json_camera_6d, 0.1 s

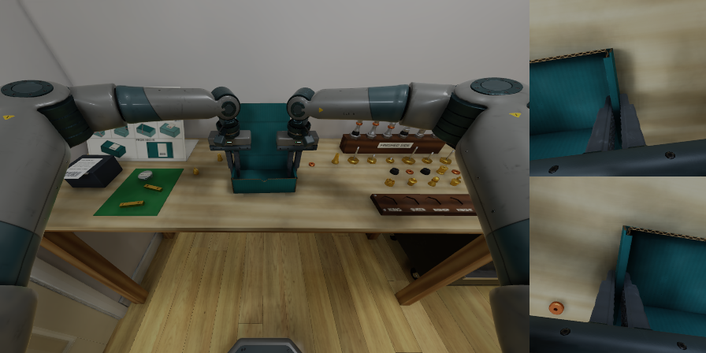R 102 -15 667, 0 71 71, -100 2 -2, 9. L -109 -15 661, 0 71 71, -100 2 -2, 9. Base. Head 0 40. Camera 452, 0 -76 -65
{"right": {"position": [0.102, -0.015, 0.667], "rotation": [0.030, 0.705, -0.708, -1.000, 0.020, -0.023], "gripper": 0.009}, "left": {"position": [-0.109, -0.015, 0.661], "rotation": [0.026, 0.705, -0.709, -1.000, 0.019, -0.018], "gripper": 0.009}, "base": [0.000, 0.000, 0.000], "head": [-0.001, 0.701]}

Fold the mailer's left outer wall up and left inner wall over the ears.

{"right": {"position": [0.101, -0.043, 0.701], "rotation": [0.030, 0.709, -0.704, -1.000, 0.021, -0.022], "gripper": 0.000}, "left": {"position": [-0.110, -0.042, 0.696], "rotation": [0.032, 0.709, -0.705, -0.999, 0.025, -0.020], "gripper": 0.005}, "base": [0.000, 0.000, -0.001], "head": [-0.002, 0.700]}
